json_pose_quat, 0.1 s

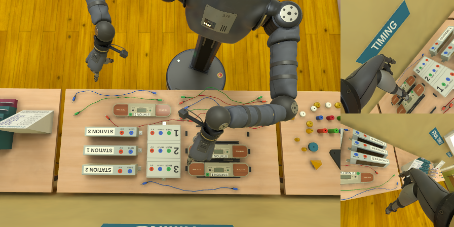R 432 -416 337, -4 -8 -100, 96 -29 -2, 72, tips 15 -12 123, 15 106 124, 6 44 74, -10 40 66, -21 39 60. L 628 83 456, 0 0 -100, -100 0 0, 72, tips 15 12 123, 15 -106 124, 6 -44 74, -10 -40 66, -21 -39 60. Base. Camera 650 -7 1261, -14 -5 -99, -35 94 0
{"right": {"position": [0.432, -0.416, 0.337], "rotation": [0.018, 0.803, 0.594, -0.040], "gripper": 0.072, "thumb": [0.015, -0.012, 0.123], "index": [0.015, 0.106, 0.124], "middle": [0.006, 0.044, 0.074], "ring": [-0.010, 0.040, 0.066], "little": [-0.021, 0.039, 0.060]}, "left": {"position": [0.628, 0.083, 0.456], "rotation": [0.001, 0.707, -0.707, 0.000], "gripper": 0.072, "thumb": [0.015, 0.012, 0.123], "index": [0.015, -0.106, 0.124], "middle": [0.006, -0.044, 0.074], "ring": [-0.010, -0.040, 0.066], "little": [-0.021, -0.039, 0.060]}, "base": [0.000, 0.000, 0.000]}

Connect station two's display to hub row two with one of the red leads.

{"right": {"position": [0.438, -0.420, 0.319], "rotation": [0.022, 0.822, 0.565, -0.070], "index": [0.016, 0.106, 0.124]}, "left": {"index": [0.016, -0.106, 0.124]}, "base": [0.000, 0.000, 0.001]}
